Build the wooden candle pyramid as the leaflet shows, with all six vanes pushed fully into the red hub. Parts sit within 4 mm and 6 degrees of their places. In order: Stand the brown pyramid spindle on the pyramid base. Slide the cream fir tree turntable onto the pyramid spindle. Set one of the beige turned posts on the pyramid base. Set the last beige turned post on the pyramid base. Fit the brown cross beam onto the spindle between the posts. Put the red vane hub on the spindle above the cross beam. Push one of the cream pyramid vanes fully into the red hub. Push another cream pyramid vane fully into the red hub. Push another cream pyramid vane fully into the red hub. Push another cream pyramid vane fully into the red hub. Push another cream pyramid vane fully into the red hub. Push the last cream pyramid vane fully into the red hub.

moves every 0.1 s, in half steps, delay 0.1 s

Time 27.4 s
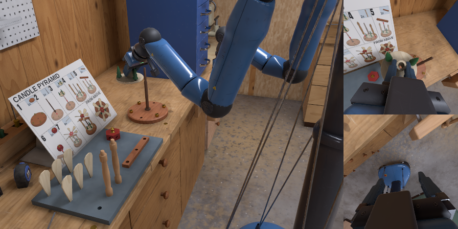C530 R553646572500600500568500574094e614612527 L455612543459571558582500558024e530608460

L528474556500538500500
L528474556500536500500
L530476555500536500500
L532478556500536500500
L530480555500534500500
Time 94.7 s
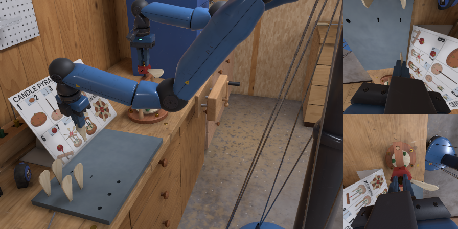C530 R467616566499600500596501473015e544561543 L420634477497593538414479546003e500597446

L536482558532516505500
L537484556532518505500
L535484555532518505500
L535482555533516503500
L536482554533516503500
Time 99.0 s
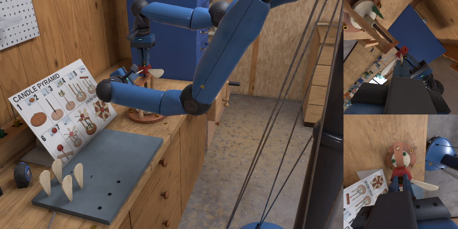C530 R467616566499600500596501473014e544561543 L459617542530513595449418527003e515604456

hold
hold
L498498496
L492496474
L482494448
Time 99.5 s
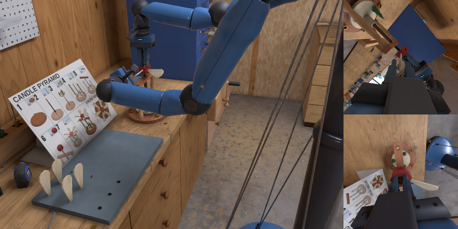C530 R467616566499600500596501473014e544561543 L459617542530513594449418527025e515604455

L475498425492496498500
R501500498 L468504412483492497500
L470514417476488497500
R500500500500498500500 L472520430470484496500
R502500501500492500500 L473524435468484495500
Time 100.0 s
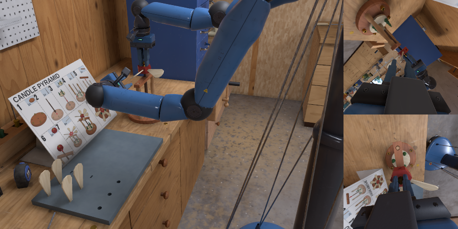C530 R467616566499600500596501473014e544561543 L452619521523526594445424534025e517606448

R502500501500484500500 L473526435468484495500
R500500500500474500500 L474526434468484495500
R500500500500468500500 L474524434468482495500
R500500500500466500500 L474524434468482495500
R500500500500466500500 L474524434468484495500
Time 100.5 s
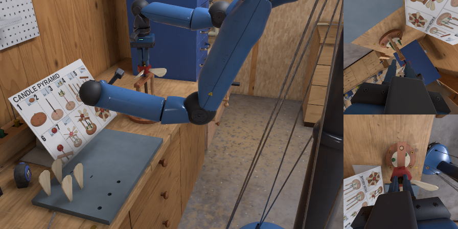C530 R467616566499600500600501495014e544561543 L445625503510552585435439545025e517606444

R500500500500468500500 L474522434468484495500
R500500500500468500500 L475522432468484495500
R500500500500466500500 L475524432468484495500
R500500500500466500500 L475524432468484495500
R500500500500466500500 L476522430468484495500
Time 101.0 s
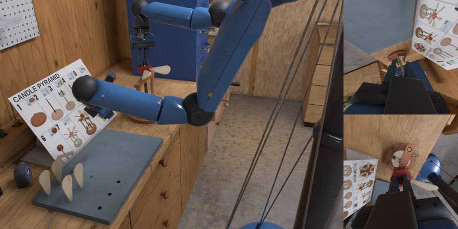C530 R467616566499600499596501527014e544560544 L438632484502574567425457550025e514605442

R500500500500466500500 L476520430468484495500
R503500499500466500500 L476522430466482494500
R503500499501468498500 L476522430466482494500
R500500500501468498500 L477520429468484495500
R500500500500468500500 L477520429467484497500
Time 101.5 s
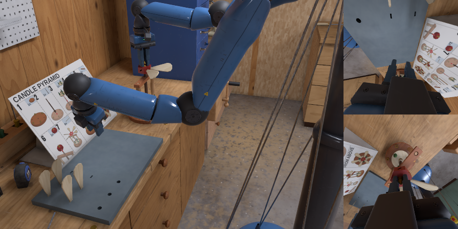C530 R467616566500600500583500556014e544560543 L432638464498591541415477547025e510603440

R500500500500474500500 L477520429467484497500
R500500500500482500500 L477520429468484495500
R500500500500490500500 L477518429468484495500
L479518432468484495500
L482512443474486496500
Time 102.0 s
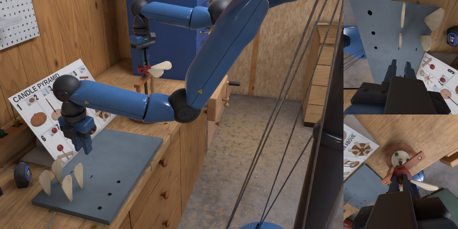C530 R467616566500600500572500570014e543559544 L425644444499599512408494538025e504600440

L487508460480490498500
L493504480
hold
L501500498
hold
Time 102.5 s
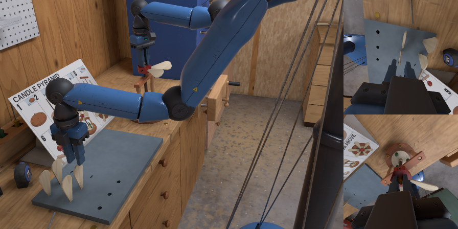C530 R467616566500600500572500570014e543559544 L423646437500600501405500532025e502599439

L500502500
L501516498497500501500
L500530496
L499534497
L499530497
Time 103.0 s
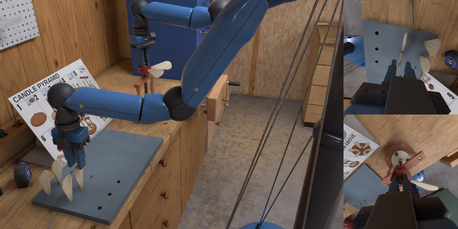C530 R467616566500600500572500570014e543559544 L423651436500600500405500532025e503599439

L500518500
L500506500
L502500501
hold
hold
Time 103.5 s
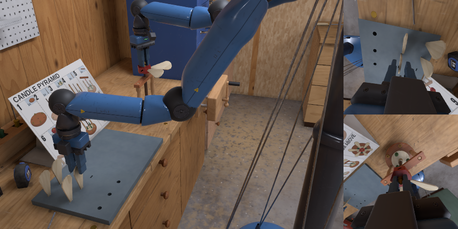C530 R467616566500600500572500570014e543559544 L423653436500600500405500532025e503599439

hold
L500500500500500500475
hold
hold
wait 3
L501486498
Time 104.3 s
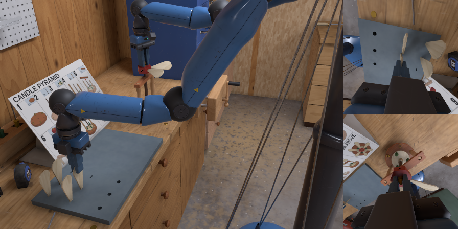C530 R467616566500600500572500570014e543559544 L423653436500600500405500532003e503599439

L501464498
L502446504
L504436509503502499500
L508442526512506500500
L516460549522510502500
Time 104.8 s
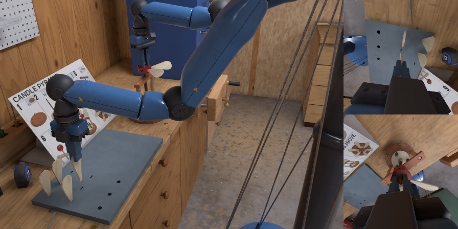C530 R467616566500600500572500570014e543559544 L424640439499600503406498534003e502599439

L522474566528514503500
L523482571530516504500
L522484573532518505500
L524486574534518506500
L524484574532516505500
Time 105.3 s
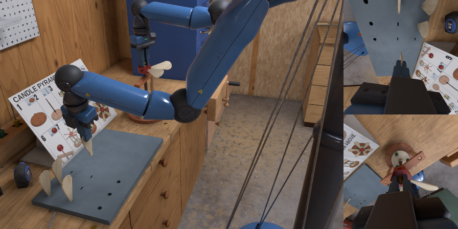C530 R467616566500600500572500570014e543559544 L429635456497596528412484545003e507601440

L525484572532516505500
L525484572532516505500
L525484572533516503500
L525482572533518503500
L524482570532518505500
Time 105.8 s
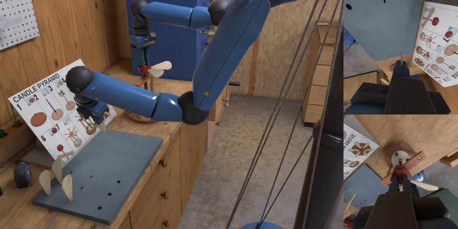C530 R467616566500600500572500570014e543559544 L436630478500581558422464551003e513604442

L524482570532516505500
L526482571532516505500
L526480571532516505500
L527480569532516505500
L527480569532516505500
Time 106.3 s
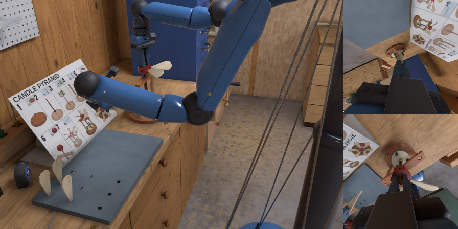C530 R467616566500600500572500570014e543559544 L443625498508561579432445549003e516606444

L528480567532518505500
L528480567532518505500
L526480566532516505500
L526480566532516505500
L526480566532516505500
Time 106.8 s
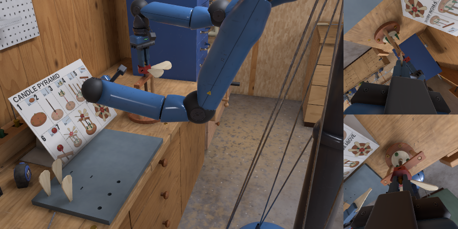C530 R467616566500600500572500570014e543559543 L450620517519536591442429540003e517606448

L526480566532516505500
L527480565530516504500
L526486559524512503500
L521494552512506503500
L515500537504502500500
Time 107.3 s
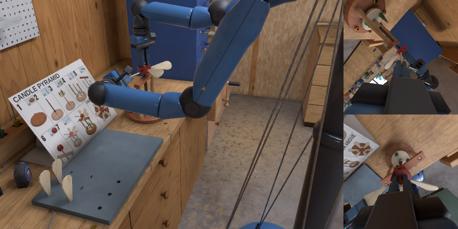C530 R467616566500600500572500570014e543559544 L456616532529515594449419529003e515605452

L507500516
hold
hold
hold
L500500500
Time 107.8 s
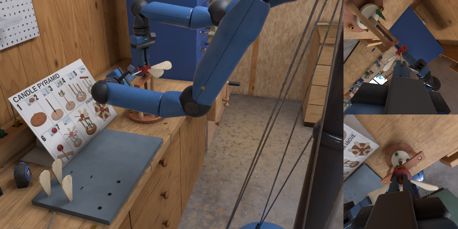C530 R467616566500600500572500570014e543559544 L457616536530514594449419528003e515604453

hold
L501500505501502503500
L504500509
L504502509
L504502509
L505500512
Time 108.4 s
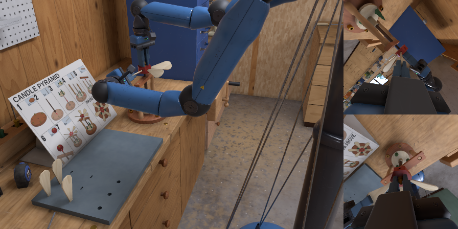C530 R467616566500600500572500570014e543559544 L458616537530514594450418528003e515604454

L505500512
L504502509
L504502509
L505500512
L505500512
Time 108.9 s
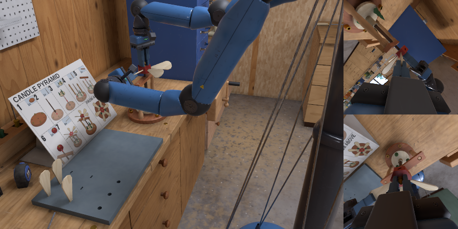C530 R467616566500600500572500570014e543559544 L459617541530514594450418528003e515604455

L503500511
L504502509
hold
R501500498
hold
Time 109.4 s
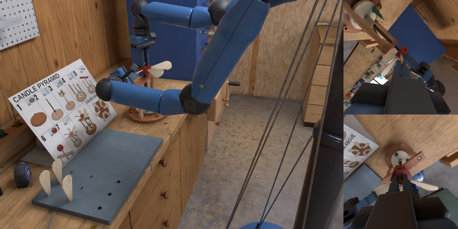C530 R467616566500600500572500570014e544560543 L459617543530514594450418528003e515604456

hold
L501500503500500500522
hold
hold
hold
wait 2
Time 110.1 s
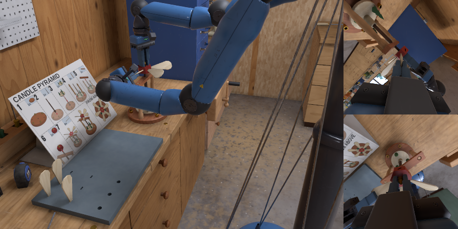C530 R467616566500600500572500570014e544560543 L460617543530514594450418528020e515604456

L499498495
L490494473
L482494448
L471498427493496500500
L462504415483492497500
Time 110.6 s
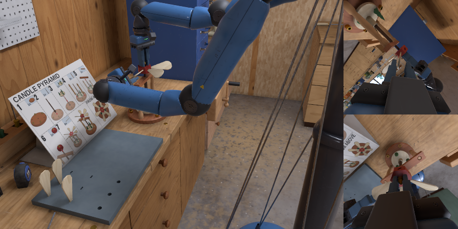C530 R467616566500600500572500570014e544560543 L457616535530515594450418529025e515604453

L458514422475488495500
R500500500500498500500 L458522433471484494500
R502500501500492500500 L459524439468482495500
R502500501500482500500 L461524440468482495500
R502500501500474500500 L461524440468484495500
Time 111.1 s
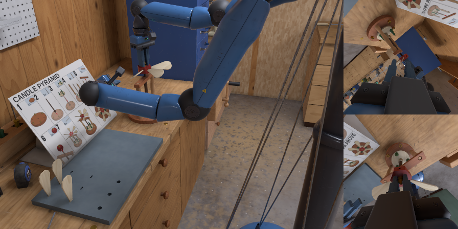C530 R467616566500600500568500573014e544560543 L445621515518537591442429540025e513604447

R500500500500470500500 L459526439468484495500
R500500500500468500500 L459526436468484495500
R500500500500466500500 L459524436468484495500
R500500500500466500500 L460522437468482495500
R500500500500466500500 L462524438467482497500
